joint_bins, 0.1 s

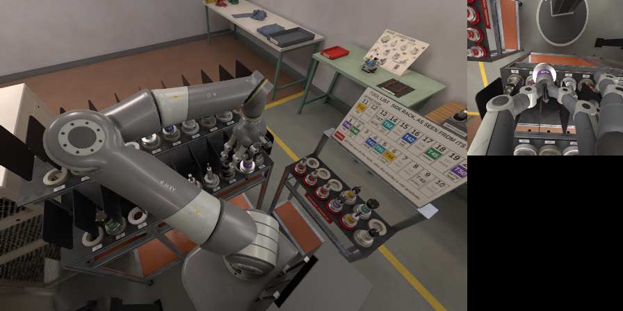R joints -37 57 -109 133 -97 -96 31, 312 -232 1266, 0 0 -100, 17 99 0, 3, tips 0 -14 175, 30 95 177, 0 12 177, -30 97 176. Torso joints 980. Base. Head -40 52. Camera -2 108 1842, 47 -40 -79, -64 -77 0

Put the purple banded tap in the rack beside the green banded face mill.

124 129 126 130 128 127 129 0 128 128 128 128 128 128 128 128 128 128 128 128 128 128 128 128 128 128
